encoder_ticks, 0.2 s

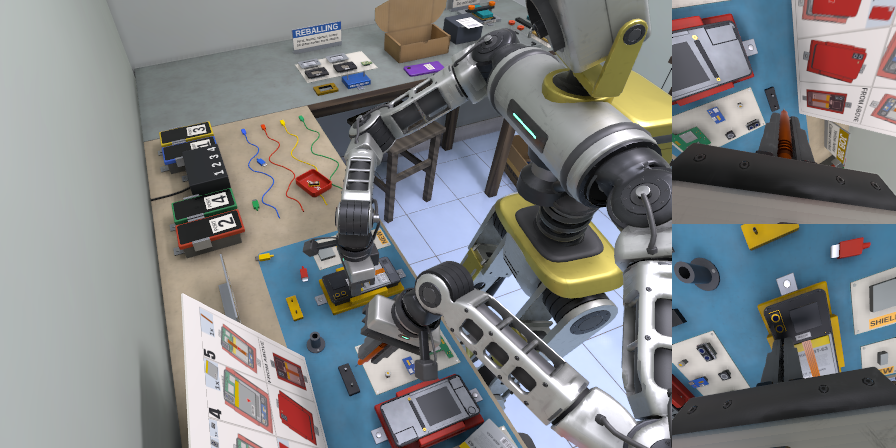R joints 54 14 -74 93 -125 96 69, 394 -5 845, 0 0 -100, 6 -100 0, 3. L joints 47 59 -61 130 -132 78 136, 415 195 934, 44 -12 -89, 84 -29 45, 14. Torso joints 449. Base. Camera 523 553 1615, -12 -69 -71, -98 20 -3
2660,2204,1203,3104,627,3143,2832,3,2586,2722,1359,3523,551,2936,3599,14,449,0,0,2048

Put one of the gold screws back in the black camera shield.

2659,2203,1202,3105,626,3144,2834,14,2586,2722,1359,3523,551,2937,3599,0,449,0,0,2048
